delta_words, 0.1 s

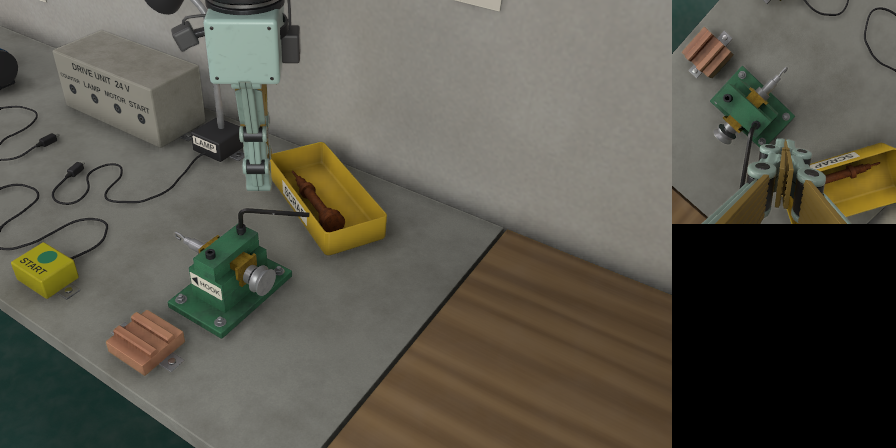R -100 531 769, 0 100 0, -1 0 100, 0. Camera 1482, 1 62 78, 100 -1 0

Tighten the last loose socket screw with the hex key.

R right 13 down 13 near 12 ccw 4
